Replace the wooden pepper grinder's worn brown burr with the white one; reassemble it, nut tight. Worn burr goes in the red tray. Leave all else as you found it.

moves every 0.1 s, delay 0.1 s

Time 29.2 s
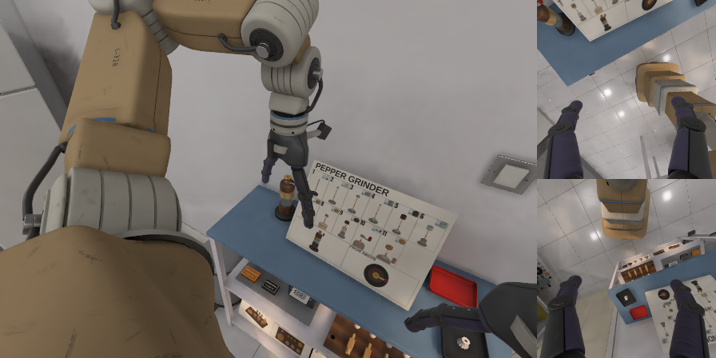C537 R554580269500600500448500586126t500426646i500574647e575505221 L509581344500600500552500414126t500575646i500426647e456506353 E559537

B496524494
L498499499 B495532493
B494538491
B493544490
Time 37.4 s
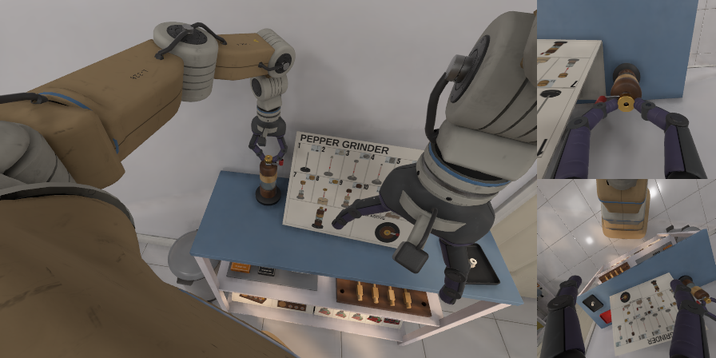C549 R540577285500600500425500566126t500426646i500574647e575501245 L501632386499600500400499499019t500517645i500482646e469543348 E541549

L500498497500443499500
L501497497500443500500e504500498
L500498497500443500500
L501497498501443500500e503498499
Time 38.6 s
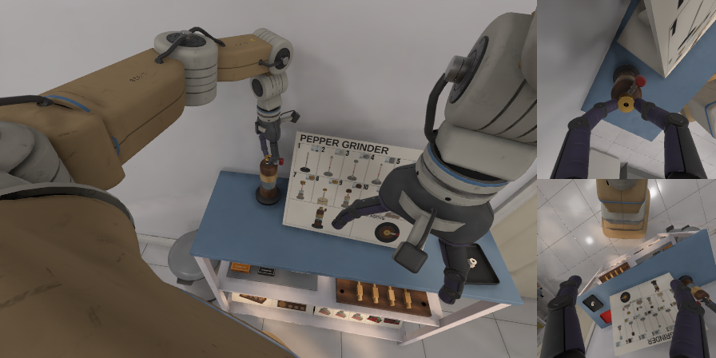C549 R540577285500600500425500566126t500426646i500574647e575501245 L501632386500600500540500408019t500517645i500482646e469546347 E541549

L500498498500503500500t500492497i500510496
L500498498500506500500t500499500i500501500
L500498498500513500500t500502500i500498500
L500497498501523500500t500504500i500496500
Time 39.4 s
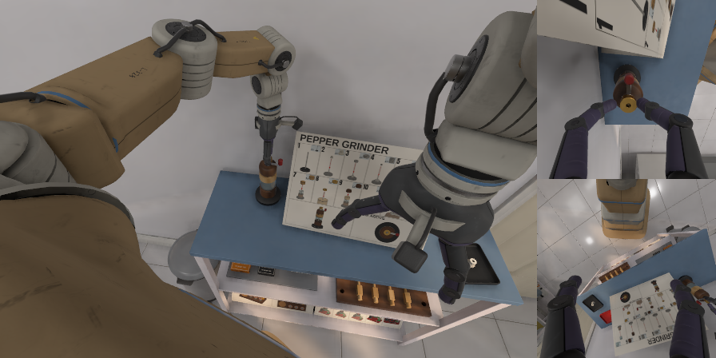C549 R540577285500600500425500566126t500426646i500574647e575501245 L502630386500600500469500405029t500523646i500478646e468542348 E541549

L499498497500556500500
L500499497500556500500
L499498497500557500500
L499498498500556500500e504490499
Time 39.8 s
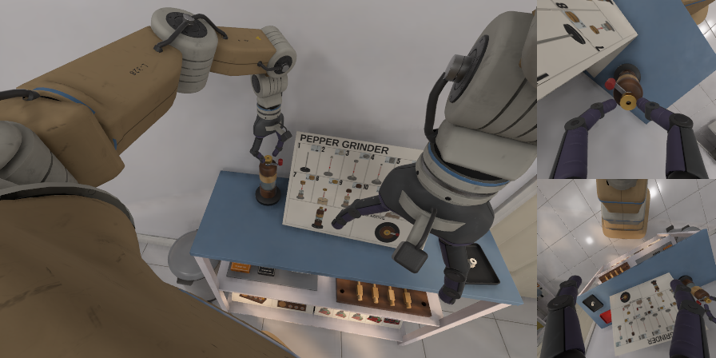C549 R540577285500600500425500566126t500426646i500574647e575501245 L502630386500600500414500449028t500523646i500478646e468540348 E541549

L499498498500555500500
L499498497500555500500e504498498
L500497497500555499500
L499499497500556500500t500501500i500499500e503503498
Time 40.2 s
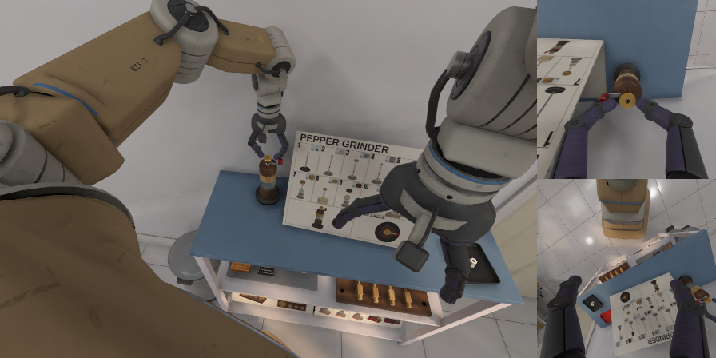C549 R540577285500600500425500566126t500426646i500574647e575501245 L501630386500600500407500536028t500522645i500478646e468536348 E541549

L500499498501556500500
L500498498500555500500t500502500e504504498
Re499499501 L500497497500556500500e504504499
L499498497500555500500
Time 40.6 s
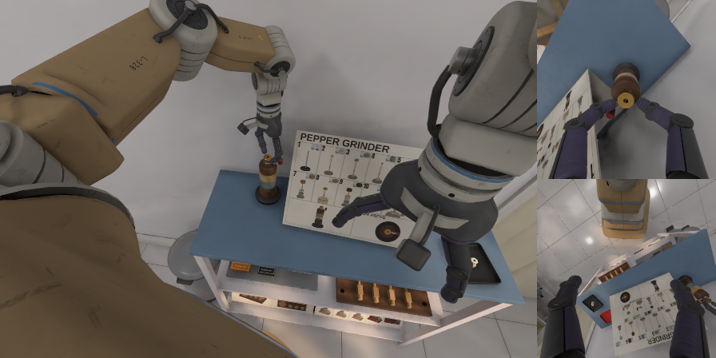C549 R540576285500600500425500566126t500426646i500574647e574500245 L501629386500600500462500592030t500524645i500477646e468535348 E541549

L499497498500556500500e504502498
L500499497500555500500
L500498497501556500500e502503499
L500498498501556499500
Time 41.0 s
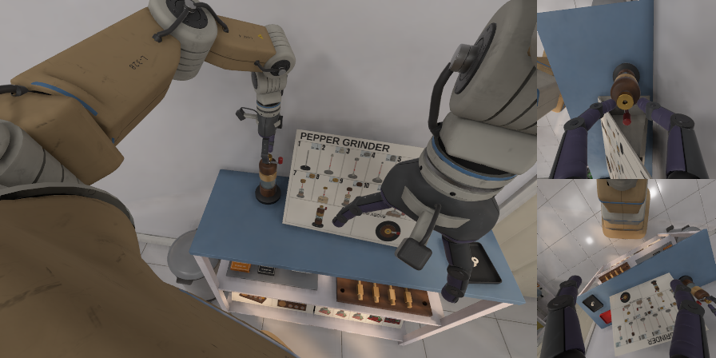C549 R540576285500600500425500566126t500426646i500574647e574500245 L502629386500600500541500591031t500524645i500477646e468535348 E541549

L499502498500556500500e505506498
L499504497500552500500
L499502497500533500500
L500499498500513500500
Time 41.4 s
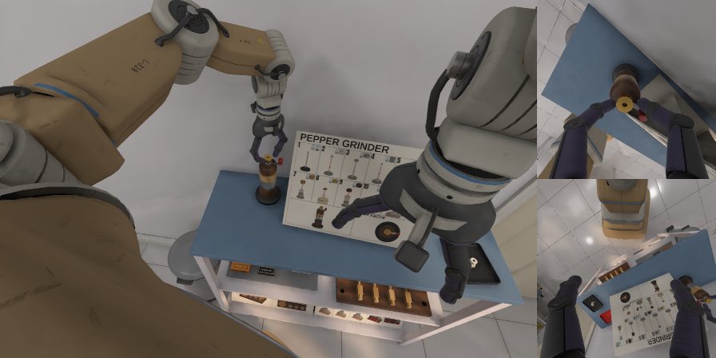C549 R540576285500600500425500566126t500426646i500574647e574501245 L501631386500600500588500548031t500524645i500477646e468536348 E541549

L500498498
hold
hold
hold
L499497497
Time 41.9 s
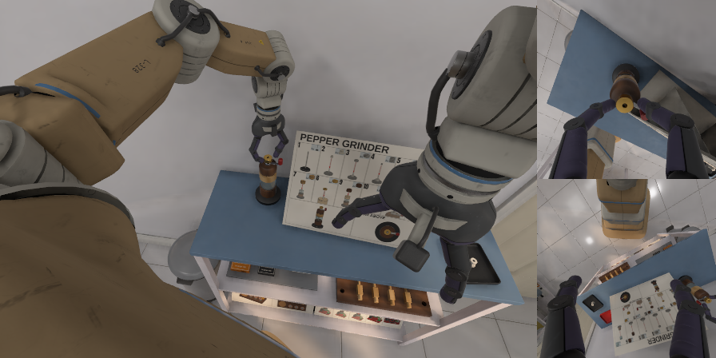C549 R540576285500600500425500566126t500426646i500574647e574501245 L501631386500600500590500543031t500524645i500477646e469536348 E541549

L499496496
hold
hold
hold
L499499497501498500500t500496500i500504500
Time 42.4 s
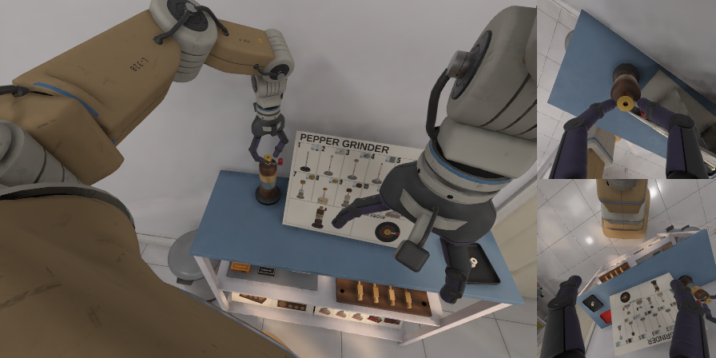C549 R540576285500600500425500566126t500426646i500574647e574501245 L501630386500600500590500543031t500524645i500477646e468535348 E541549

L499498497501496500500
L500498497500495500500i500504500
L500498497500495500500t500496500i500504500
L500498497500494500500i500499500
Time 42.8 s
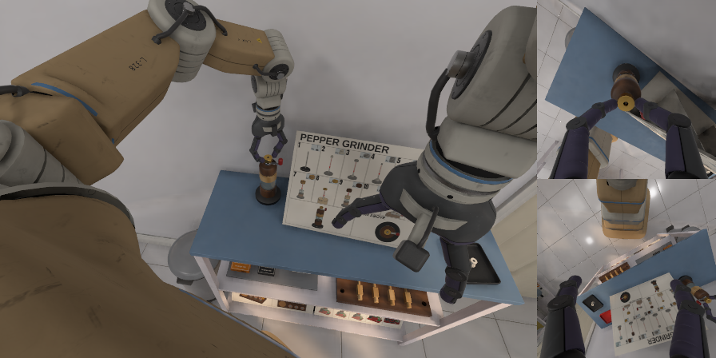C549 R540576285500600500425500566126t500426646i500574647e575501245 L501630385500600500587500549023t500520645i500480646e467536348 E541549

L499498498500490500500t500496501i500499500
L499498498500473500500t500498499i500505498
L499498498500455500500t500493497i500515495
L499499497500446500500t500488495i500522492
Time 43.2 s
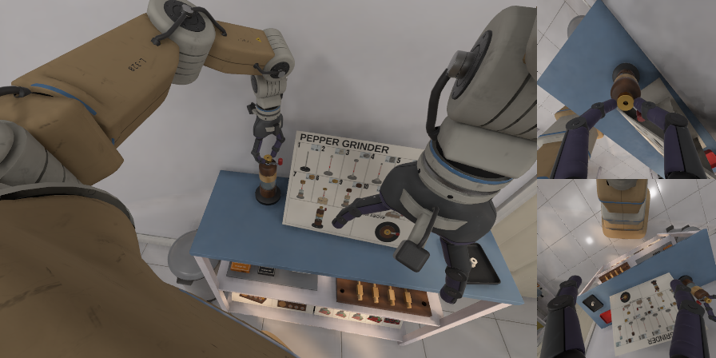C549 R540576285500600500425500566126t500426646i500574647e574501245 L501630385500600500571500571022t500518646i500479646e467536348 E541549

L499498497500444500500t500486494i500522491
L499498497500443500500i500521492
L499498498500444500500t500485494
L499498497500444500500
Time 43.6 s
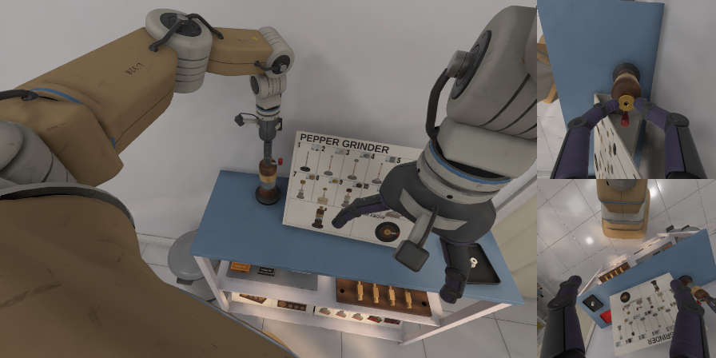C549 R540576285500600500425500566126t500426646i500574647e574501245 L501630385500600500486500599019t500518645i500482646e466541348 E541549

L499498497500445500500e506503499
L499498497499445500500
L500498497500445500500e507500499
L500498496500443500500
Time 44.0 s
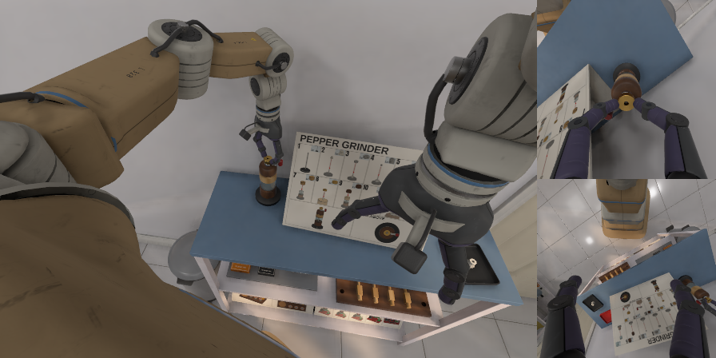C549 R540577285500600500425500566126t500426646i500574647e575501245 L501631386500600500419500559019t500518645i500482646e467543348 E541549

L500498496500444500500e504499499
L500498496500444500500e505499499
L500498496500445500500e504500499
L500498496500444500500e505502499
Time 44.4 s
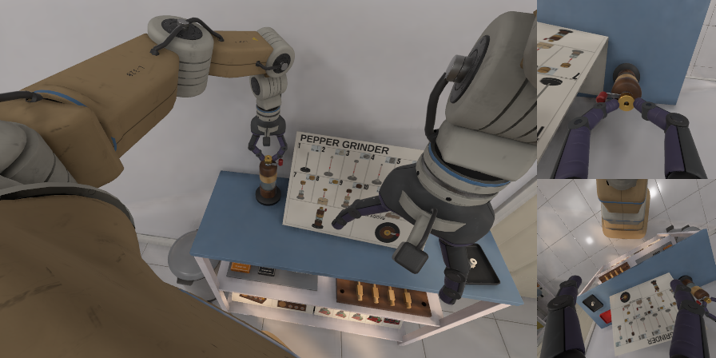C549 R540577285500600500425500566126t500426646i500574647e575501245 L501631385500600500402500481019t500518645i500482646e467542348 E541549

L500498497500445499500e504501500
L501498497500443499500
L501498497500445500500e506502498
L501499496500444500500e505501499
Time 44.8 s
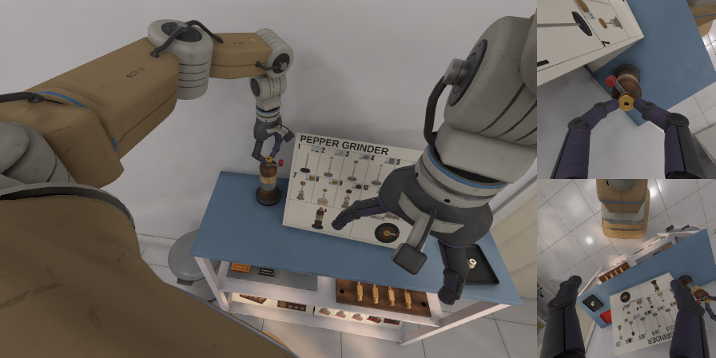C549 R540577285500600500425500566126t500426646i500574647e575501245 L501631385500600500446500416019t500518645i500482646e467543348 E541549

L501498497500444500500e505503498
L501498497500444499500
L501499497500449500500
L501499497500466500500
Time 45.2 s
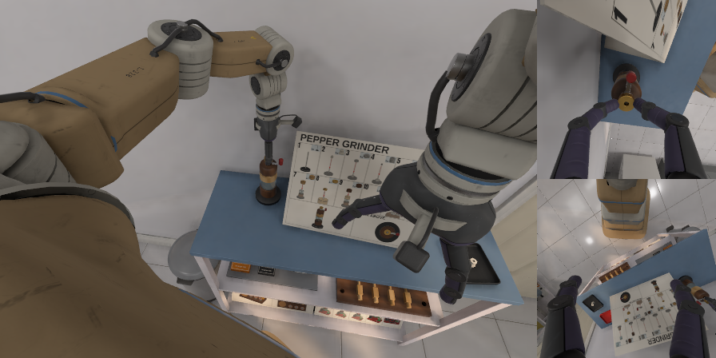C549 R540577285500600500425500566126t500426646i500574647e575501245 L501631385500600500523500403019t500518645i500482646e467544348 E541549

hold
hold
hold
L500498497500500500500
hold
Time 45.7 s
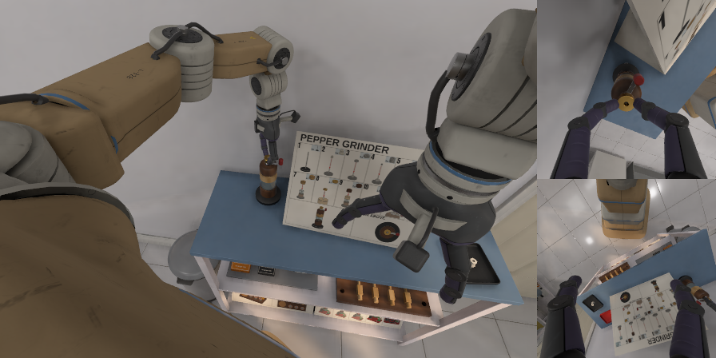C549 R540577285500600500425500566126t500426646i500574647e575501245 L501631385499600500534500406019t500518645i500482646e468544348 E541549

L500498498
hold
Lt500491497i500513496
L501498498501503499500t500498500i500502500
L501499498501508499500t500502500i500498500
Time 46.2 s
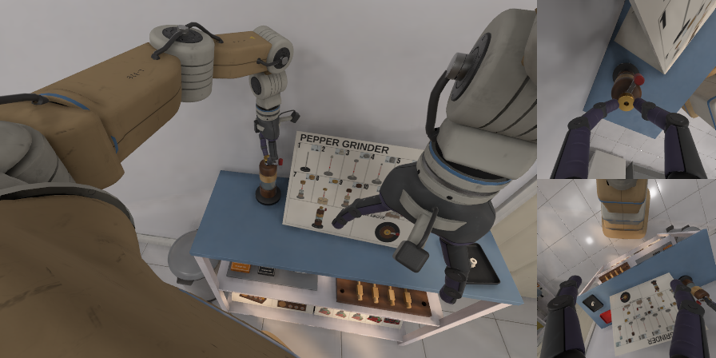C549 R540577285500600500425500566126t500426646i500574647e575501245 L501631385499600500534500406020t500518646i500482646e468544348 E541549

L501499497500516500500t500504500i500496500
L500497497500527500500
L500494498500543500500e502490499
L499493498500555500500t500501500e502487500
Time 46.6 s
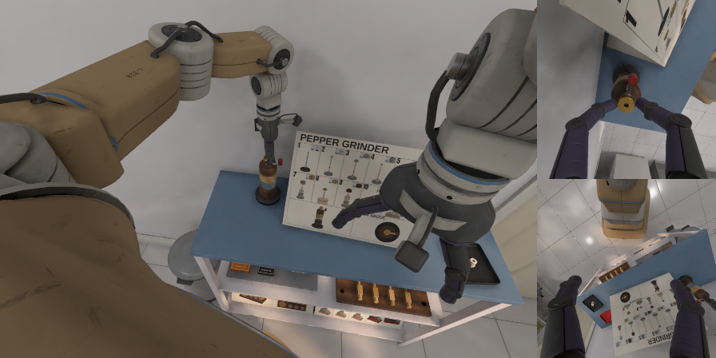C549 R540576285500600500425500566126t500426646i500574647e574501245 L501630385500600500494500400027t500522646i500478646e467542348 E541549

L499494497500559500500t500501500i500499500e503489499
L499496497500560500500t500502500i500499500e504492498
L499498498500561500500e505494498
L499499497500560500500
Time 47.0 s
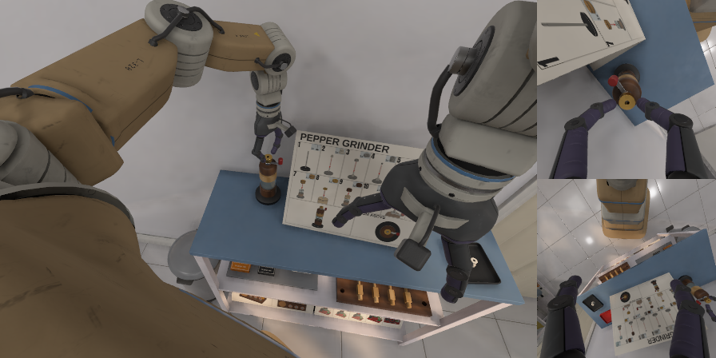C549 R540576285500600500425500566126t500426646i500574647e574500245 L501628385500600500419500441030t500524646i500477646e467537348 E541549

L500498497500560499500
L500498497500560500500
L499498498501560500500e504501500
L500498498501560500500
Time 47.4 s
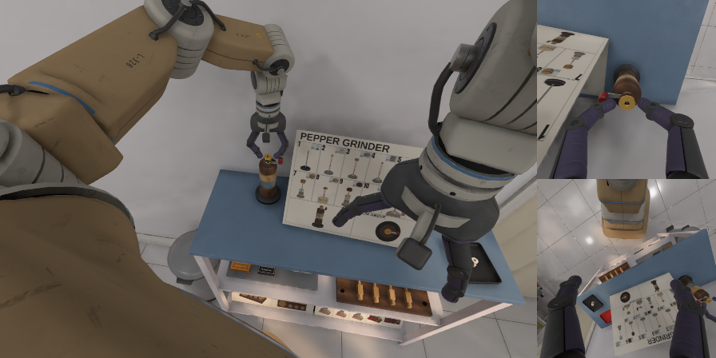C549 R540576285500600500425500566126t500426646i500574647e574501245 L501629385500600500403500525031t500524646i500477646e467535348 E541549

L499499498500559500500e504505499
L499499497500559500500
L499498498500560500500e504503499
L500497498500561500500
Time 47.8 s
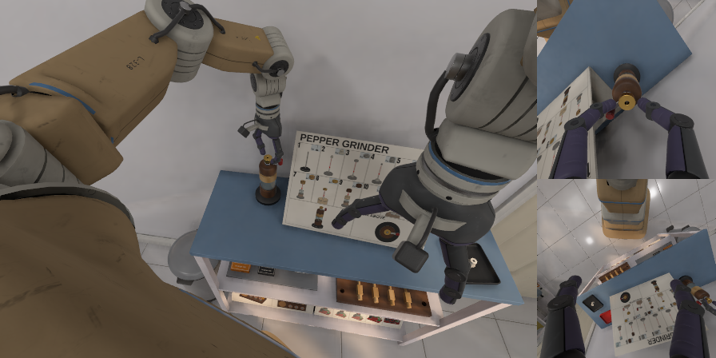C549 R540577285500600500425500566126t500426646i500574647e575501245 L501629385500600500456500590031t500524646i500477646e467535348 E541549

L500498497500560500500e505503498
L500497498501561500500
L499499498501560500500e502504498
L499499498500560500500
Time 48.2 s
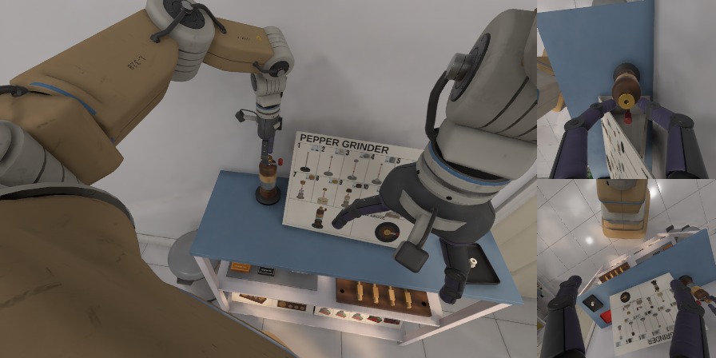C549 R540577285500600500425500566126t500426646i500574647e575501245 L501629386500600500542500591031t500524646i500477646e467535348 E541549

L499502497500559500500e504506499
L500502497501552500500
L499502498501528500500
L499499498500510500500
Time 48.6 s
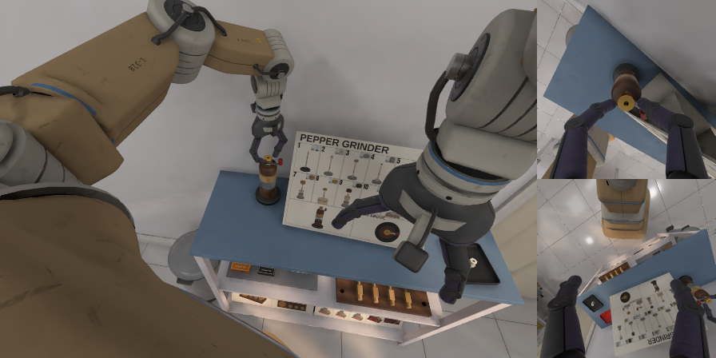C549 R540577285500600500425500566126t500426646i500574647e575501245 L501631385500600500590500545031t500524646i500477646e467536348 E541549

hold
hold
L500498498500497500500t500496500i500505500
L500498498500495500500
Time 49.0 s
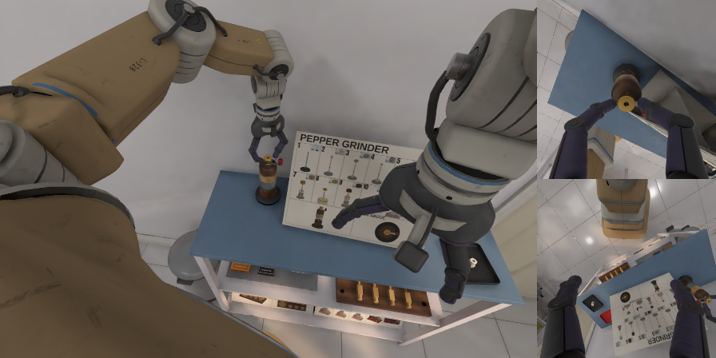C549 R540577285500600500425500566126t500426646i500574647e575501245 L501631385500600500590500544031t500524646i500477646e467536348 E541549

L500498497501495500500t500496500
L500498498501495500500t500496500i500499500
L500498498500494500500t500501500i500501500
L500499497500490500500t500495498i500510497
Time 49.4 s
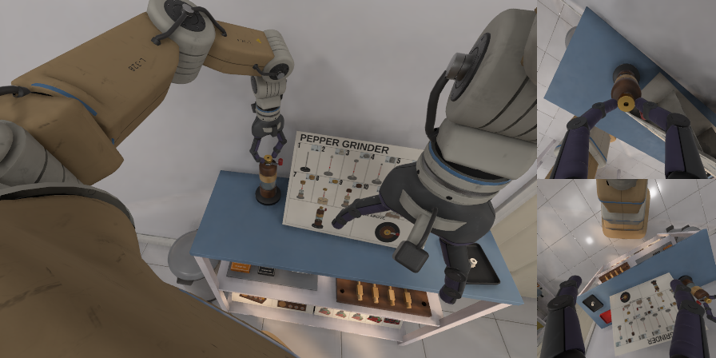C549 R540577285500600500425500566126t500426646i500574647e575501245 L501631385500600500586500552024t500520646i500479647e467536348 E541549

L499499497500474500500t500490496i500519493
L499498498500456500500t500487495i500520492
L499498498500446500500t500487495i500519492
L500498498500445500500t500486495i500520492
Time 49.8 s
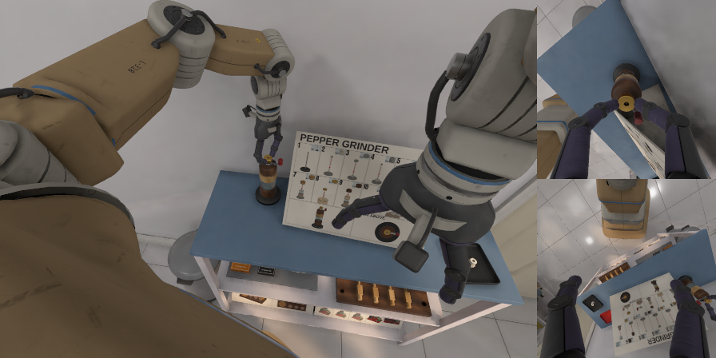C549 R540577285500600500425500566126t500426646i500574647e574501245 L501631385500600500546500589020t500518645i500482646e467539348 E541549

L500498498500445500500
L499498497500445500500i500521491
L499498497500445500500e504506499
L500498497500445500500e505501499
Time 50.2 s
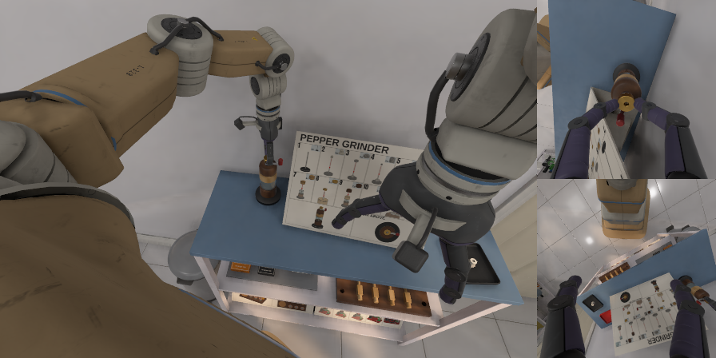C549 R540577285500600500425500566126t500426646i500574647e575501245 L501631386500600500469500595019t500518645i500482646e467542348 E541549

L500498497500444500500
L500498497500445500500e505502498
L500498496500444500500
L500498496500446500500e503499499
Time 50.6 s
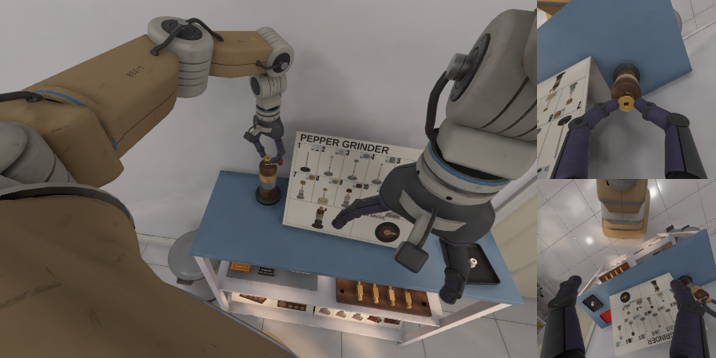C549 R540577285500600500425500566126t500426646i500574647e575501245 L501631386500600500410500543019t500519645i500483646e467543348 E541549

L500498497500445500500e505498499
L500498497500444500500
L500498497500444499500e503503500
L500498496500444499500e502500500
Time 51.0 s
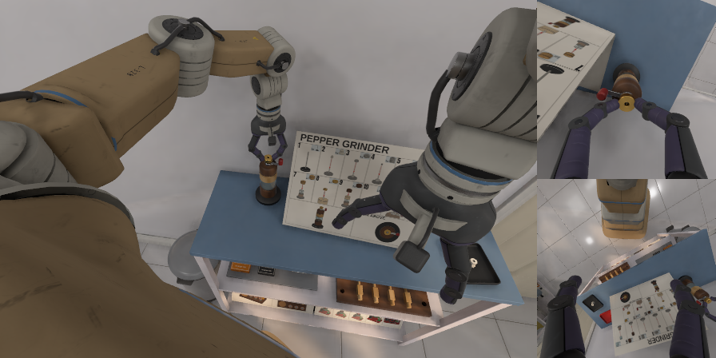C549 R540577285500600500425500566126t500426646i500574647e575501245 L501631386500600500407500464019t500519645i500483646e467542348 E541549

L500498497500445500500e505500498
L500498497500444500500
L500498497500445500500e504502498
L500498497500445499500
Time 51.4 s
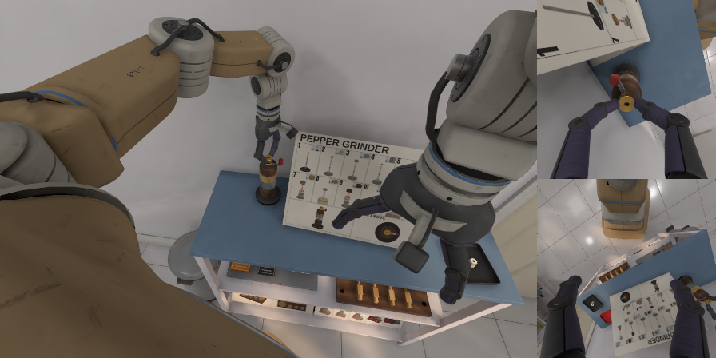C549 R540577285500600500425500566126t500426646i500574647e575501245 L501631385500600500461500408019t500518645i500483646e467542348 E541549

L501498497500445499500
L500498497500448500500
L500498497500467500500
hold
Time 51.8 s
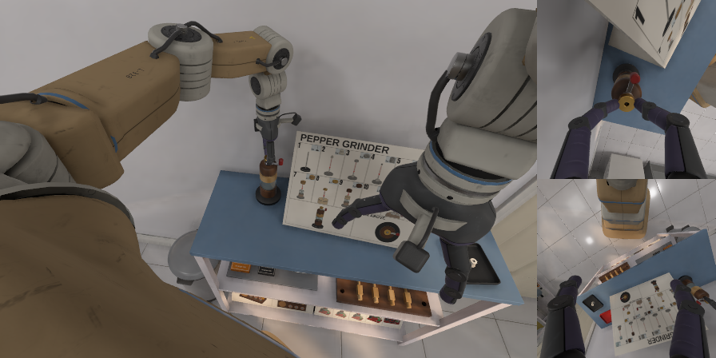C549 R540577285500600500425500566126t500426646i500574647e575501245 L501631385500600500527500404019t500518645i500483646e467544348 E541549

hold
hold
L501498497501502500500t500493498i500510497
L501498497501505500500t500501500i500501500
L500498498500513500500t500502500i500498500
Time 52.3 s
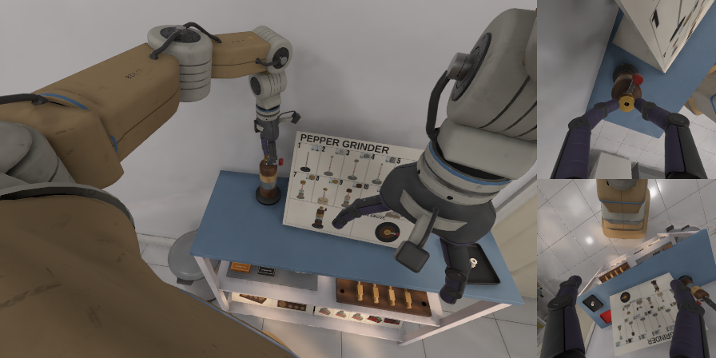C549 R540577285500600500425500566126t500426646i500574647e575501245 L501631385500600500528500404020t500519646i500482646e467544348 E541549

L500498498500523500500t500504500i500497500
L500496497500538500500
L499493497500552500500e502489500
L499494497500558500500i500499500
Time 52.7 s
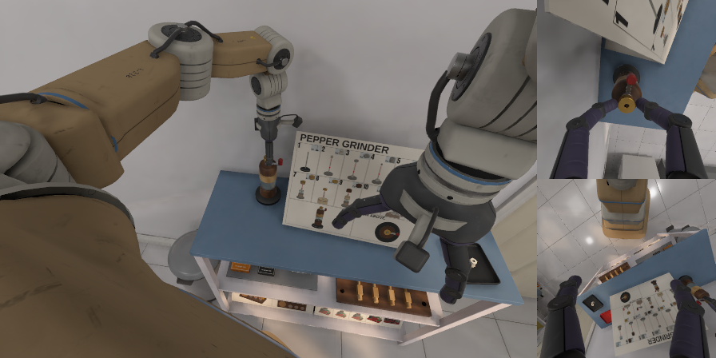C549 R540577285500600500425500566126t500426646i500574647e574501245 L501630385500600500485500401027t500522646i500479646e467542348 E541549

L498496497501559500500t500501500i500498500
L499498497500559500500
L499498498500560500500
L500498498500560500500i500499500
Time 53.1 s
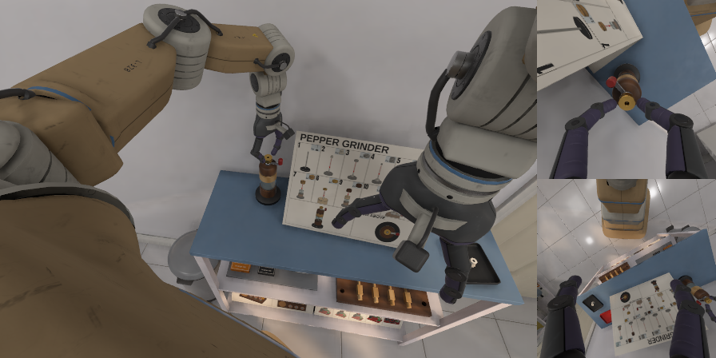C549 R540576285500600500425500566126t500426646i500574647e575501245 L501629385500600500415500447029t500523646i500477646e467538349 E541549

L499498497500559500500
L500498497500560500500
L499498497501559500500e503499500
L500498498501559500500
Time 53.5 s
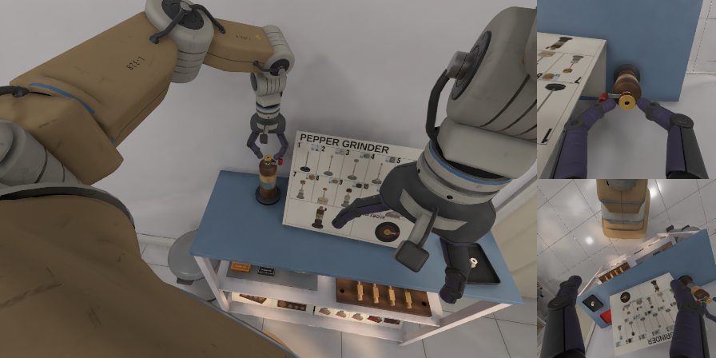C549 R540577285500600500425500566126t500426646i500574647e575500245 L501629385500600500405500531030t500524646i500477646e467535348 E541549

L499498498500559500500e504503499
L500499498500561500500
L499498498500560500500e503504498
L500497497501559500500
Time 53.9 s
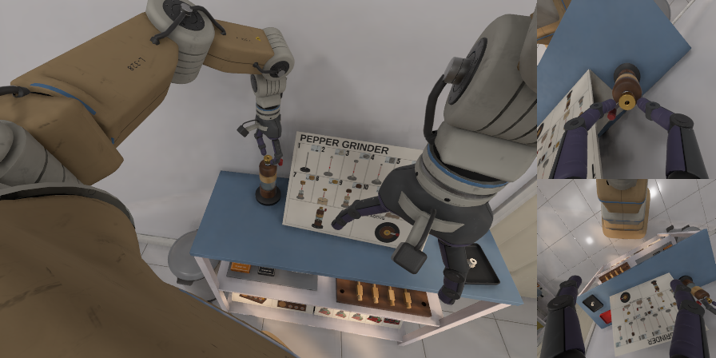C549 R540577285500600500425500566126t500426646i500574647e575501245 L501629385500600500462500593030t500524646i500477646e467535348 E541549

L499498497500559500500e504504499
L499498498500559500500
L499499497500559500500e504502499
L500501498501560500500e504504499
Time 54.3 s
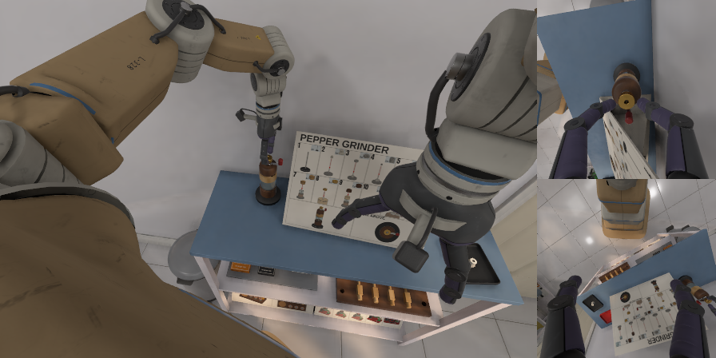C549 R540577285500600500425500566126t500426646i500574647e575501245 L501629385500600500545500589030t500524646i500477646e467535348 E541549

L500503498501556500500e504508499
L500502498500535500500
L499500497500514500500
hold
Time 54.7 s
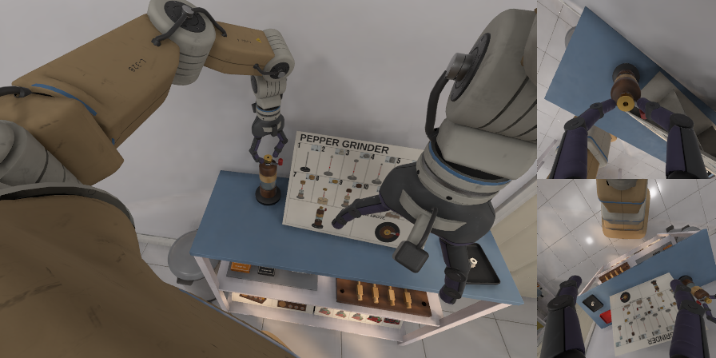C549 R540577285500600500425500566126t500426646i500574647e575501245 L501631385500600500590500544030t500524646i500477646e467537348 E541549

hold
L500498498500498500500t500496500i500505500
L500498498500496500500
L499498498500495500500t500496500
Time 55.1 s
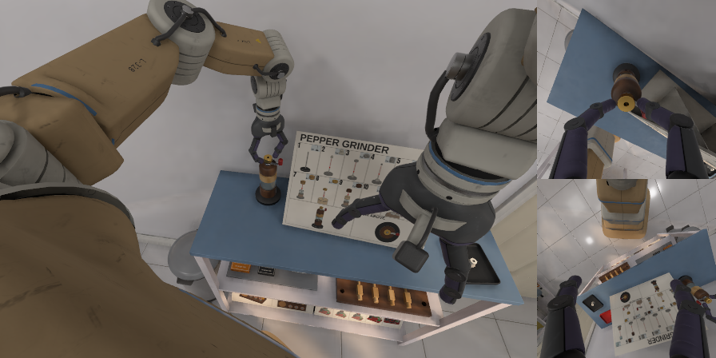C549 R540577285500600500425500566126t500426646i500574647e575501245 L501631385500600500589500545027t500522646i500479646e467537348 E541549

L499498498501495500500t500496500i500501500
L500498498501494500500t500496500i500499500
L500498497500490500500t500501500i500501500
L499498497500474500500t500496498i500511496
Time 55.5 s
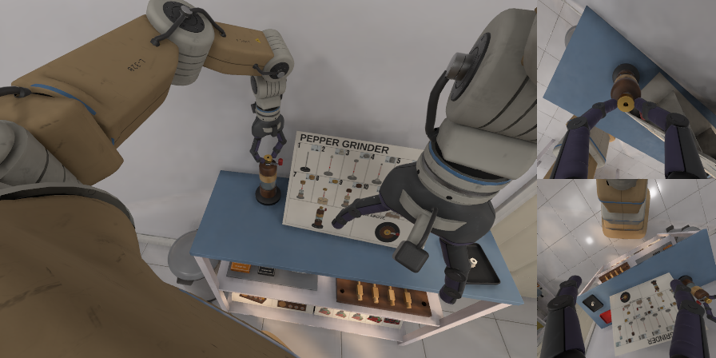C549 R540577285500600500425500566126t500426646i500574647e575501245 L501631385500600500586500551022t500518646i500480647e467537348 E541549

L499498498500456500500t500490496i500520493
L499498498500447500500t500485494i500524490
L500498498500445500500i500522491
L500498498500444500500i500522491
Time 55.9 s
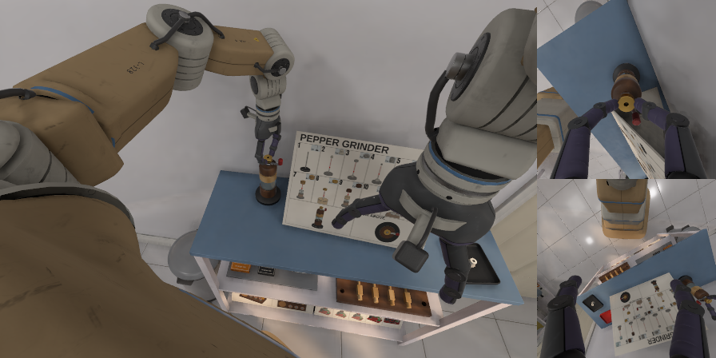C549 R540577285500600500425500566126t500426646i500574647e575501245 L501631385500600500538500593019t500518645i500482646e466540348 E541549

L500498497500444500500
L499498497500446500500e504503499
L499497497500444500500
L500497497500444500500e505499499
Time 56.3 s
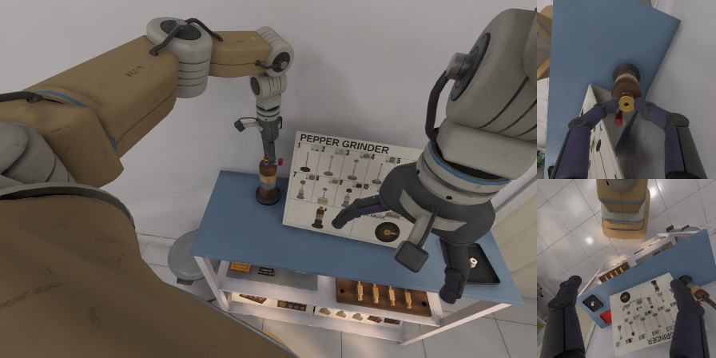C549 R540577285500600500425500566126t500426646i500574647e575501245 L501631385500600500459500591019t500518645i500482646e467542348 E541549

L500498497500445500500
L500498497500445500500e505500498
L499498497500445500500
L500497497500446500500e504500498
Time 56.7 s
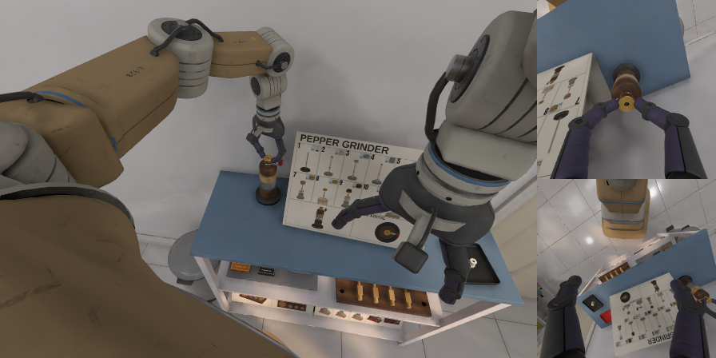C549 R540577285500600500425500566126t500426646i500574647e575501245 L501631386500600500406500534019t500518645i500483646e467542348 E541549

L500498497500444499500e502499500
L500497497500445499500
L500498497500445500500e505501498
L500498497500446500500
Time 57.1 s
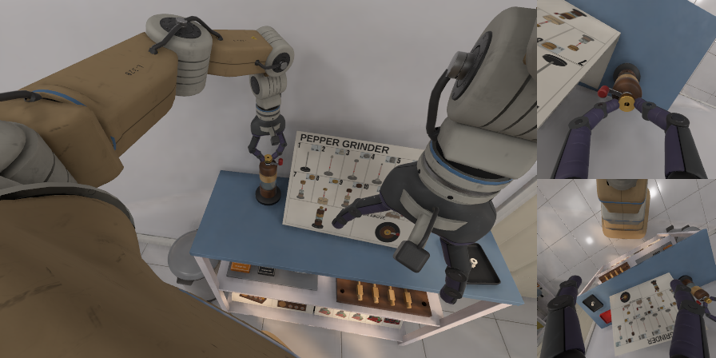C549 R540576285500600500425500566126t500426646i500574647e575501245 L501631385500600500411500455019t500518645i500483646e467542348 E541549

L500497496500445500500e504500499
L500498497500445500500e505500498
L500498497500444500500
L500497497500444499500e502503500
